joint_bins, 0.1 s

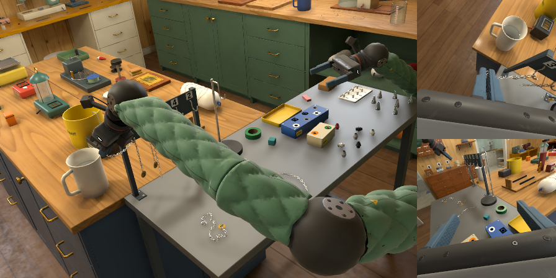R joints 61 37 -42 129 -116 51 19, 668 25 207, 46 87 -19, 89 -46 2, 110. L joints -13 111 23 82 -83 65 21, 767 817 275, 58 19 -79, 32 -95 0, 4. Torso joints 453. Camera -88 1128 799, 68 -51 -52, -66 -74 -12

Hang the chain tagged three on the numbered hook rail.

128 128 128 128 128 128 128 255 132 120 125 138 118 127 135 0 128
